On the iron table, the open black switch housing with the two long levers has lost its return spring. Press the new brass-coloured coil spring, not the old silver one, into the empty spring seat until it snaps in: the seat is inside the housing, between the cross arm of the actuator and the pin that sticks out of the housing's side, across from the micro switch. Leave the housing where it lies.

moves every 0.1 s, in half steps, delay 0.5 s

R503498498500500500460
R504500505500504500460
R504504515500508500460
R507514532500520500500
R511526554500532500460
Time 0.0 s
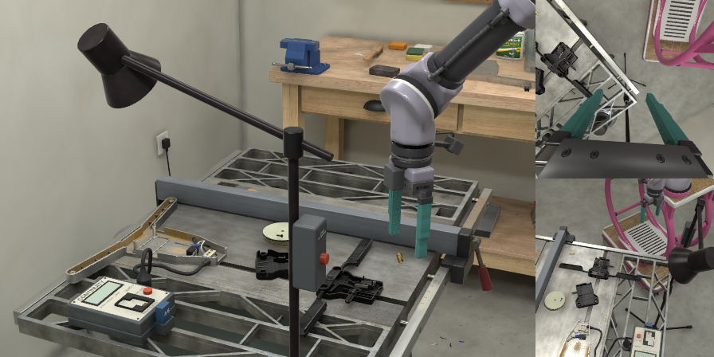C524 R556668550500600500532500405080e610541499

R514534578501542502472
R517542592501552502500
R518544599500558500500
R518546602500558500500
R519548604503558500500
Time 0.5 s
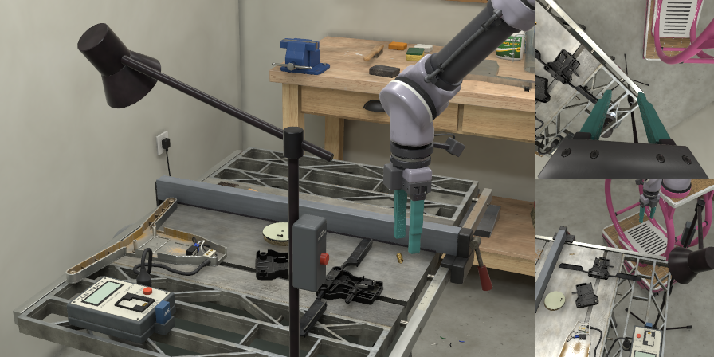C524 R557670556500600500521500402039e608542502

R519548604503558500500
R519546604500560500500
R519546604500560500500
R518546602503558500500
R517548605503558500500
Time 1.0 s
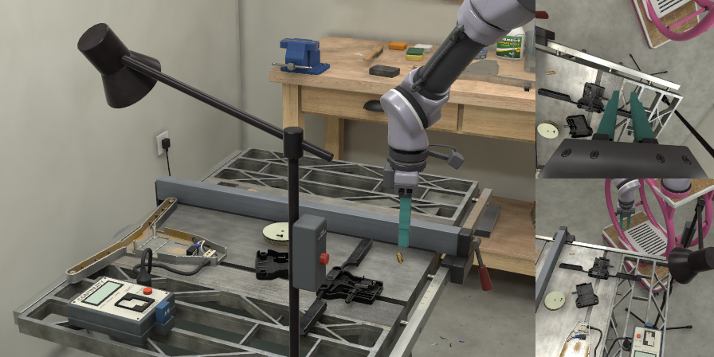C524 R561683582500600499472499404020e597550519

R516546603501558502500
R518548602501558502500
R519546601501558502500
R517544598502556499500
R517538588502550499500
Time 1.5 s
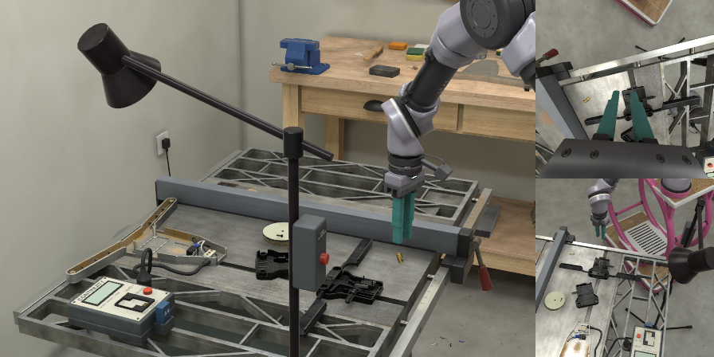C524 R565696610500600500425500434020e586566538

R511532570501540502500
R509520548501526502500
R505510526501514502500
R503502510503508500500
hold
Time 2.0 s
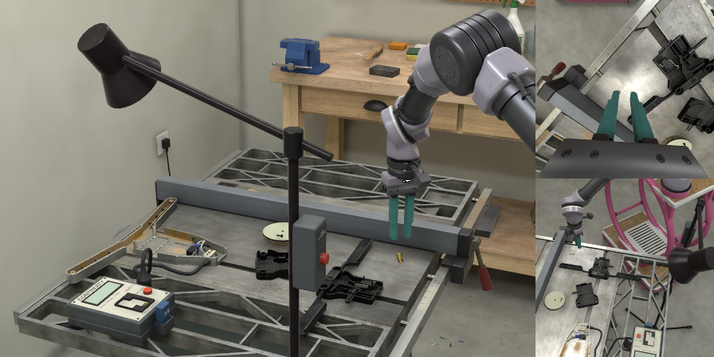C524 R570709638501600499402501482020e580588557

hold
hold
R502498499
hold
hold
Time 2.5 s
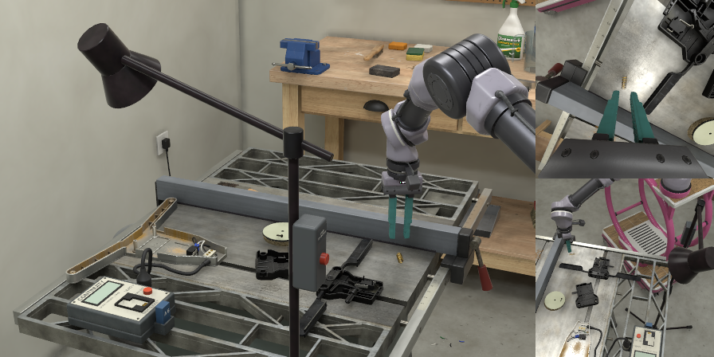C524 R571714647500600500400500500020e580599564

hold
hold
R502496499
R503494498
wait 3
R504502495
R504510492
R506522488500502500500
